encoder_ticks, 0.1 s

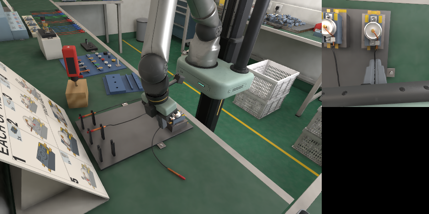R joints -11 41 22 104 -10 49 29, 444 239 52, -24 1 -97, -13 99 4, 0. Torso joints 465. Base. Camera 772 632 503, -50 -63 -60, -82 57 8
1927,2520,2299,3233,1936,2606,2374,0,465,0,0,2048

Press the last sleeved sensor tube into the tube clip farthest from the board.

1946,2516,2309,3244,1947,2585,2423,0,464,0,0,2048
